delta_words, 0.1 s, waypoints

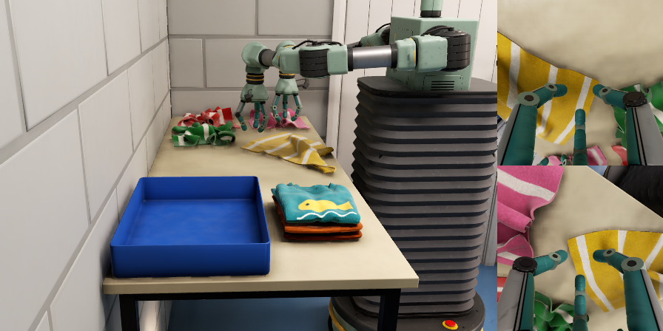R 145 432 1906, 0 100 0, 0 0 -100, 45, tips 0 -31 146, 27 16 146, -26 15 146. L 20 418 1694, -2 100 2, -96 -2 -27, 45, tips 0 31 147, 27 -16 147, -26 -15 147. Base. Camera 506, 0 31 95, 100 -1 0

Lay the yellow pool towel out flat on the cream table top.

R right 1 down 5 cw 1t500499500i500500500m499501500 L left 15 down 19 away 21 tipleft 1 open 1t500500500i500499499m499500499 B500501500
